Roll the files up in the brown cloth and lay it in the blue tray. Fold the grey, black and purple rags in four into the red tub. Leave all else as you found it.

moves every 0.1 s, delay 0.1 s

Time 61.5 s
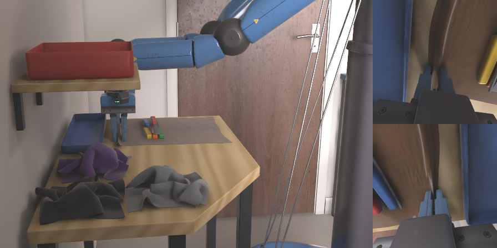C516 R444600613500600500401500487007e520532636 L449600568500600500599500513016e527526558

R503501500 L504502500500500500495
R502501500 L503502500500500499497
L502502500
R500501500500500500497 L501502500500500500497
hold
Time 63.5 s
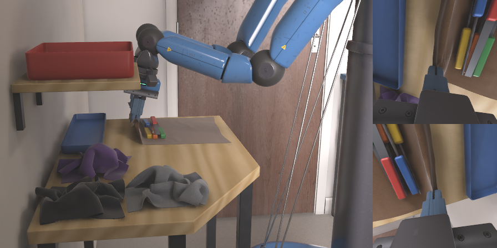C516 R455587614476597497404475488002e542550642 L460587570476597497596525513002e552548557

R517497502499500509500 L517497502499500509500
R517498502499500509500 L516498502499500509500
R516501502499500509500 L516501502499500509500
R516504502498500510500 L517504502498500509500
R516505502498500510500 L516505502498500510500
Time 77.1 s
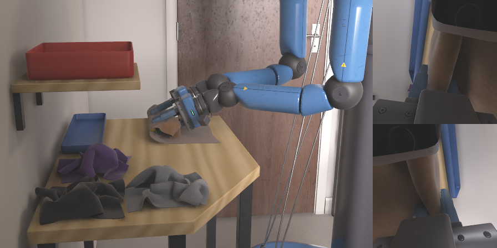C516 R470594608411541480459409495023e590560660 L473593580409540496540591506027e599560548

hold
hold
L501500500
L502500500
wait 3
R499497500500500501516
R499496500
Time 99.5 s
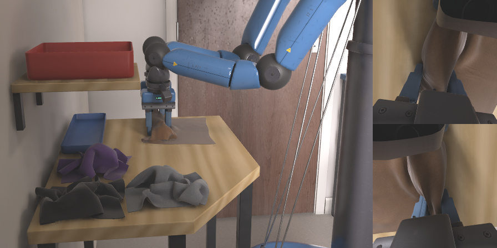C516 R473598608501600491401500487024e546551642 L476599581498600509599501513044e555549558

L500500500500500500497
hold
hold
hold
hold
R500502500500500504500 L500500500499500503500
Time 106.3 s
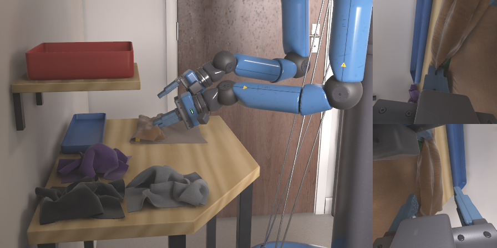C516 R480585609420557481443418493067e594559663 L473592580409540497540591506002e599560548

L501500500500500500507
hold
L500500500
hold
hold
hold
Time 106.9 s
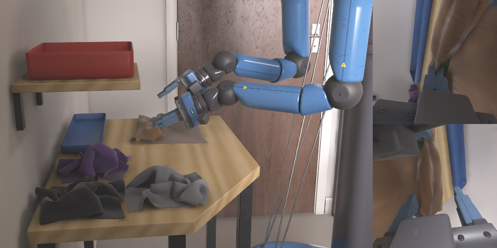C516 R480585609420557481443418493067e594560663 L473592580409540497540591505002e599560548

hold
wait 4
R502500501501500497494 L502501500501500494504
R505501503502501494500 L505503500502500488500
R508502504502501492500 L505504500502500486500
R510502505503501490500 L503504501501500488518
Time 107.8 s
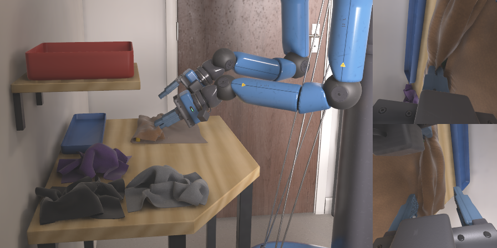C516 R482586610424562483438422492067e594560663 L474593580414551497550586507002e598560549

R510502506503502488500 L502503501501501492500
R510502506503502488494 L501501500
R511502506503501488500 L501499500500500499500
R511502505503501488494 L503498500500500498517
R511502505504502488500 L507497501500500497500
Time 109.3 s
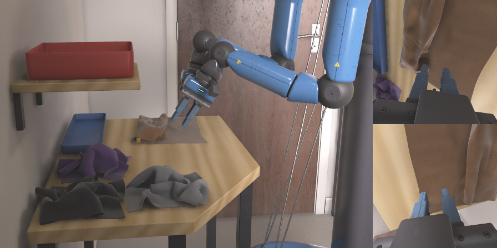C516 R499593618481598498403481487026e579560654 L491590578448586497585552510026e594560550

R506503501501500493500 L515501495500498485500
R503502501 L514503495500499485500
R501500500500500499500 L515506496501500485500
L516508496502500485500
L515508496501500486500
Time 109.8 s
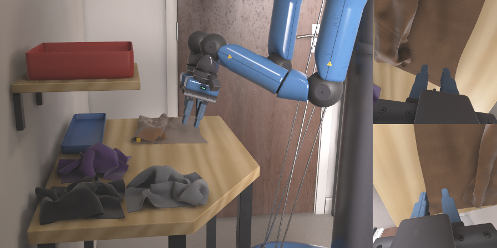C516 R501594618490599499401490487026e576560652 L500592575474597497596526512026e588560552

R500500500 L512506497501500489500
L508505499501500492500
L504503500
L502500500500500499500
hold
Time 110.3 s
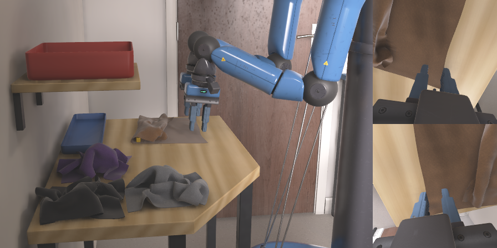C516 R501594618490599499401490487026e576560652 L505594574489599499599511512026e584559553

hold
hold
hold
hold
hold
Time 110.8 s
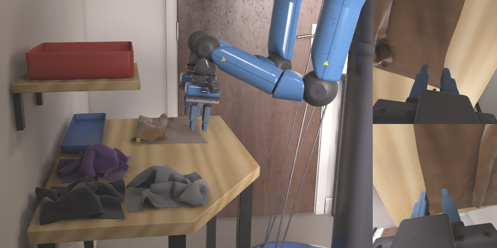C516 R501594618490599499401490487026e576560652 L505594574489599499599511512026e584559553

L500500500
hold
hold
hold
hold
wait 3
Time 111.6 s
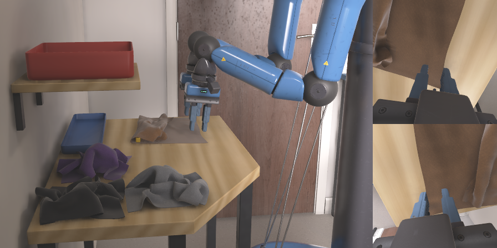C516 R501594618490599499401490487026e576560652 L505594574489599499599511512026e584559553

hold
hold
hold
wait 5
R500506500501500496500 L500506500501500496500
R500512500501500493500 L500512500501500492500
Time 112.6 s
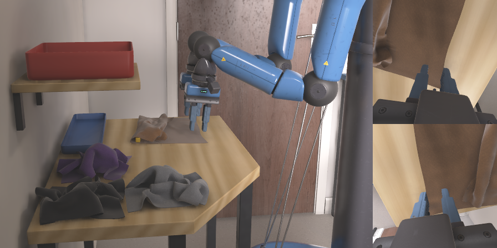C516 R501595618490600499401490487026e576560652 L505595574490600499599510512026e584559553

R499512500501500493500 L499512500501500493500
R499510500501500495500 L500510500501500495500
R500507500 L500507500
R501504500500500499495 L501504500500500499495
L501501500
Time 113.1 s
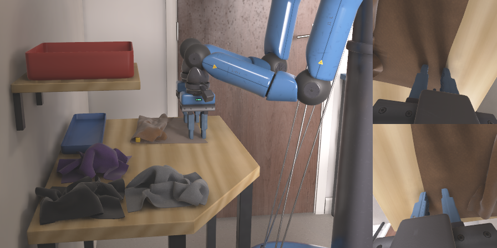C516 R501600618500600500401500487026e572560651 L504600574500600501599500513026e580559554

R499501500500500500494 L499501500500500500494
R498501500 L497501499
R497501500500500500494 L497501499500500500494
R497501500 L497501500
R497501500500500500495 L497501500500500500495
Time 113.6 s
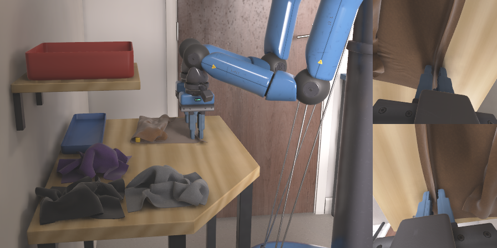C516 R500600618500600500401500487014e571560650 L504600574500600500599500513014e579559554

R496501499 L497501499
R496501499500500500497 L497501499500500500497
R497501500 L497501499
R497501500500500500497 L497501500500500500497
L498501500
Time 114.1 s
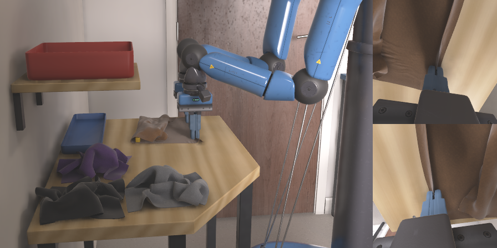C516 R499600618500600500401500487002e570559650 L503600574500600500599500513002e578558554

hold
R500501500500500500504 L500501500500500500504
hold
hold
hold
hold
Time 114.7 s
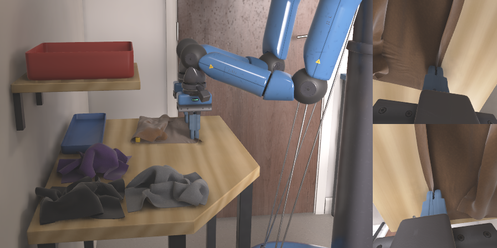C516 R498600618500600500401500487002e569559650 L502600574500600500599500513002e578558554

hold
hold
R501498500499500503500 L501499499499500503500
R502495500499500506500 L503496499499500506500
R504492499499500509500 L506492499499500510500
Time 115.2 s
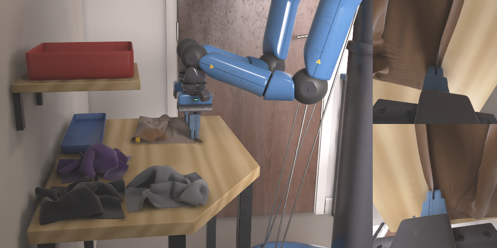C516 R499600618499600500401499487002e570559650 L502600574499600500599501513002e579558554

R506490498499500512500 L509490499498500512500
R507489498499500513500 L510489499498500513500
R506488498498500513500 L510489498499500513500
R507489498498500513500 L510489498499500512500
R509490498498500513500 L510489498498500512500
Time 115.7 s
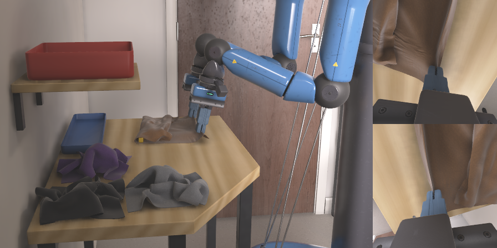C516 R501595617477597497403477487002e582560655 L507595573477597497596523512002e593560550

R510490497498500512500 L511489497498500513500
R511489497499500512500 L512489497498500513500
R511487497499500512500 L510487497499500512500
R508485497498500512500 L507486497499500511500
R501484497498500510500 L501484497499500509500
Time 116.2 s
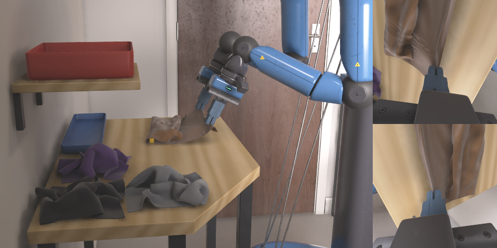C516 R507588615455589495412455488002e595559665 L513588572455589494588546511002e609560544

R495483497499500507500 L495483497499500507500
R493483497499500505500 L493483497499500506500
R492483498499500505500 L492483497499500506500
R492483498500500505500 L492483498499500505500
R492483498500500505500 L492483498499500504500
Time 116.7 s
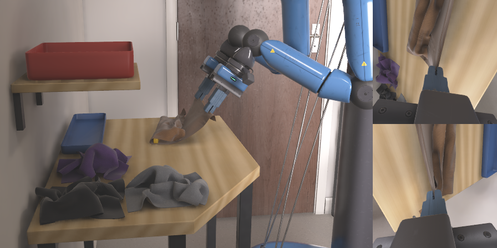C516 R505579614443582492419442490002e596559667 L511579570442581493581558510002e612559542

R490485498 L490485498
R487487498500500500500 L488487498
R486488498 L486488498500499499500
R486489498500500498500 L486489498
R487489499 L487489498500500498500
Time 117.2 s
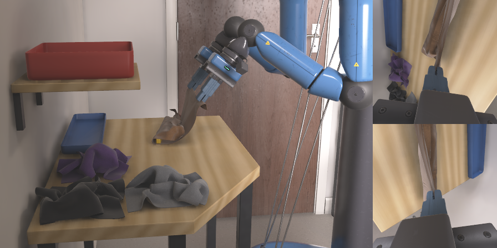C516 R499571613440580492421439490002e590560662 L505571569440580492579561510002e606560545

R487489499500500499500 L487489499
R487490498501500498500 L486490498500500498500
R486491498501500497500 L487491498501500497500
R488493499 L489493499
R492495499500500499500 L491495499500500499500
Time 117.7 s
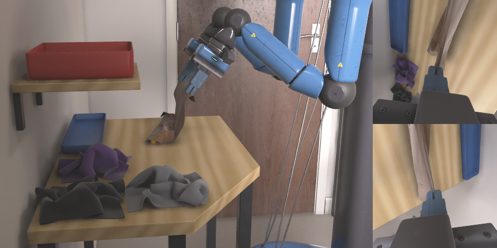C516 R491565612443582493419443489002e580560654 L497565568443582493581557511002e594560550

R497497500
R500498500 L500498500
L501499500500500500500
hold
hold
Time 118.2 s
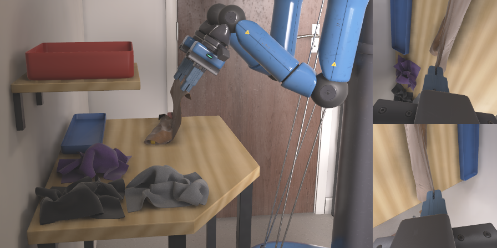C516 R489564612444583493418444489002e577560652 L495564568444583493582556511002e591560551

hold
R500500500
R500501500
hold
hold
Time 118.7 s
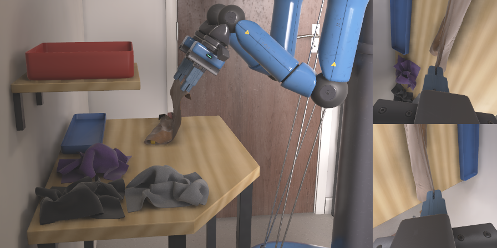C516 R489564611444583493418444489002e577560652 L495564568444583493582556511002e591560551

R500499500
hold
R500498500 L501499500
R501497500500500501500 L501497500500500501500
R503495500500500502500 L502494500500500502500
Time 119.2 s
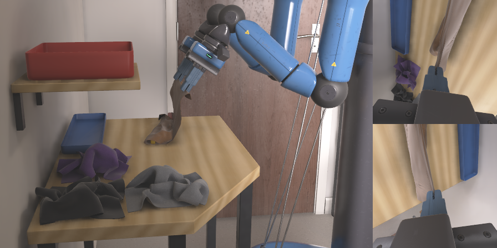C516 R489564611444583493418444489002e577560652 L495564568444583493582556511002e591560551

R504492500499500503500 L504492500499500503500
R504491501499500504500 L504491501499500504500
R504491501500500504500 L504490501500500504500
R504491500500500504500 L504491500500500504500
R503490500499500504500 L504491500499500504500
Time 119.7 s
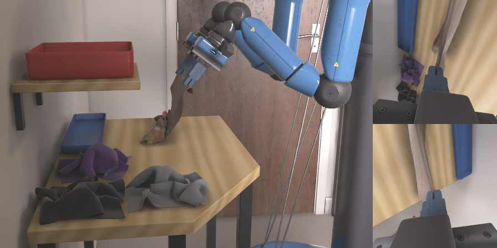C516 R491560612440579492421439490002e579560653 L497560568440579492579561510002e593560551

R503491501499500504500 L504491500499500504500
R504491501500500504500 L504491501500500504500
R504491500500500503500 L504491501500500504500
R504490500500500503500 L504490500499500504500
R503492501500500504500 L503491500499500503500
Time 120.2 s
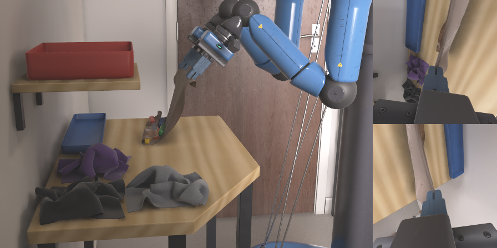C516 R493555612434575491426434490002e582560655 L499555568434575492574567510002e596560550

R503494500499500503500 L502494500500500502500
R502496500 L502496500500500502500
hold
hold
hold
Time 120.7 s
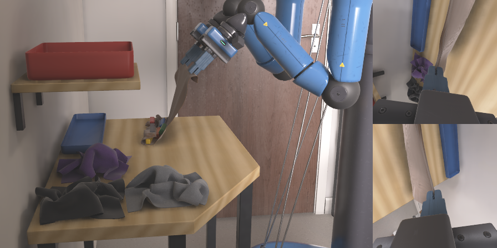C516 R494552612431572491428431491002e583561656 L500552568431572491571570509002e598561549

hold
hold
R503504501500500501500 L503504501
R507509501 L507509501
R511514501500500502500 L511514501500500501500
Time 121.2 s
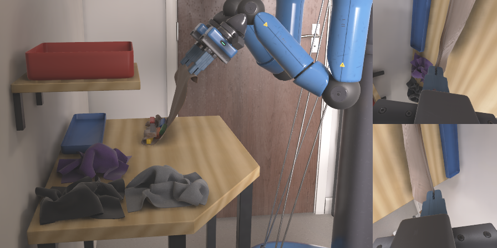C516 R494553612431572491429431491002e584560657 L500553568431572491571570509002e598560549

R514517502 L514518502500500502500
R515519502500500502500 L515520502500500502500
R515520502 L515520502500500502500
R514521502 L514520502
R514521502 L513521502
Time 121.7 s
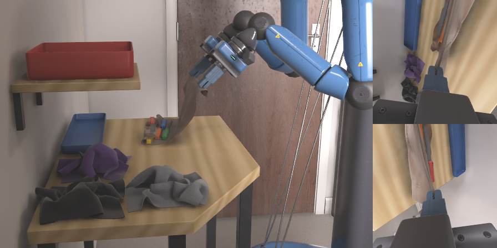C516 R502563613429570491431428491002e595559667 L507563569429570491569572509002e612559541

R514521502500500499500 L514522502500500499500
R513521502500500498500 L514521502500500498500
R513521501 L514521501500500498500
R514522501500500498500 L513521501500500498500
R513522502500500497500 L513522502500500497500
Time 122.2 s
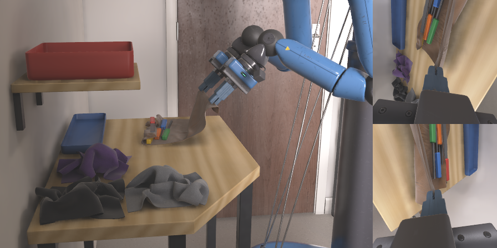C516 R509575614430571491429430491002e601556676 L515575570430571491570570509002e620556534

R512523502501500495500 L512523502501500495500
R512524502501500494500 L512524501501500494500
R511524501501500493500 L511524501501500493500
R510523501501500491500 L510523502501501490500
R509521501501500489500 L508522501502500488500
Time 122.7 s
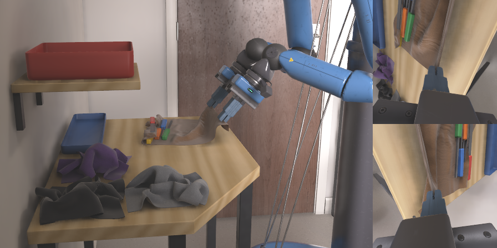C516 R516588615437578492423437490002e603555680 L522588571437577492577563510002e623555531

R506517501501500489500 L506517501502500490500
R504511500501500492520 L504511501501500493520
R502505500501500496500 L502505500500500496500
R501500500500500499523 L501500500500500499523
R501494501 L502494500
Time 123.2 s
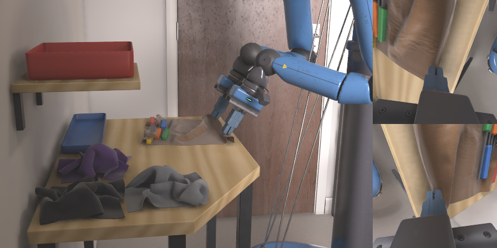C516 R519596615450586494414450489002e603556677 L525596572450586494586550511002e622556534

R502489501500500500514 L502489500500500500523
R500484500500500499500 L499483500500500499500
R495480499500500498500 L495480500500500498500
R488482498501500497500 L489483499500500497500
R483487498501500496500 L483487497501500496500
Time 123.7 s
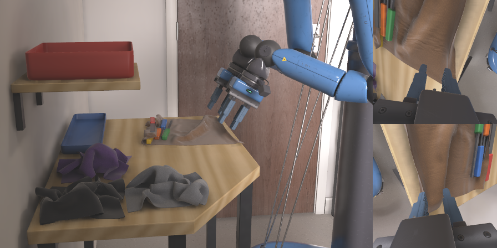C516 R519589615451587493414451489030e602557675 L524589572451587494586549511030e620557536

R480489498501500495500 L480488497501500495500
R480489498501500495500 L480489498500500495500
R485491498500500496500 L484491498500500496500
R490493498500500498500 L489493498
R495496499 L495496499500500499500
